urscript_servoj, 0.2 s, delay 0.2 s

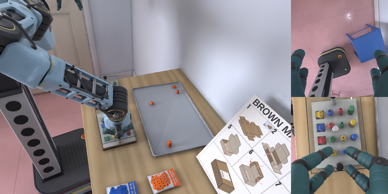R joints 47 116 -92 118 121 -44 -9, 237 -429 85, 9 39 -92, 97 -24 0, 20, tips 19 -18 131, 19 18 131, -19 18 131, -19 -18 131. L joints 109 117 -98 125 -92 103 -14, 276 478 247, 0 0 -100, 92 -38 0, 112, tips 19 66 131, 19 -66 131, -19 -66 131, -19 66 131. Torso joints 728. Base. Camera 99 -921 660, 34 68 -65, 90 -45 1
servoj([0.8210, 2.0303, -1.6047, 2.0568, 2.1206, -0.7643, -0.1525]) # right
rq_move(210) # right
set_thumb([0.019, -0.018, 0.131]) # right
set_index([0.019, 0.018, 0.131]) # right
set_middle([-0.019, 0.018, 0.131]) # right
set_ring([-0.019, -0.018, 0.131]) # right
servoj([1.9092, 2.0392, -1.7043, 2.1826, -1.6015, 1.7980, -0.2401]) # left
rq_move(0) # left
set_thumb([0.019, 0.066, 0.131]) # left
set_index([0.019, -0.066, 0.131]) # left
set_middle([-0.019, -0.066, 0.131]) # left
set_ring([-0.019, 0.066, 0.131]) # left
set_torso([0.728])
set_base([0.000, 0.000, 0.0000])

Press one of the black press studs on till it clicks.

servoj([0.6540, 2.0752, -1.4845, 2.1969, 1.8585, -0.5792, 0.4284]) # right
set_base([0.000, 0.000, 0.0001])
